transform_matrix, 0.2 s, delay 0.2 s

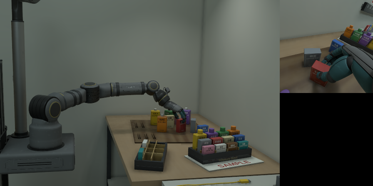R 702 178 72, 45 23 -87, 48 -88 2, 21, tips 13 21 105, 18 55 106, 3 55 105. Base. Camera 170 -1405 470, 19 97 -16, 98 -19 2
matrix: 0.757 0.478 0.445 0.702 0.421 -0.878 0.227 0.178 0.499 0.015 -0.866 0.072; gripper: 0.021; thumb: 0.013 0.021 0.105; index: 0.018 0.055 0.106; middle: 0.003 0.055 0.105
base: 0.000 0.000 0.000

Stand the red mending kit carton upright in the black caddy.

matrix: 0.752 0.489 0.441 0.699 0.431 -0.872 0.232 0.172 0.498 0.016 -0.867 0.092; gripper: 0.005; thumb: 0.014 0.031 0.102; index: 0.018 0.050 0.104; middle: 0.004 0.053 0.104
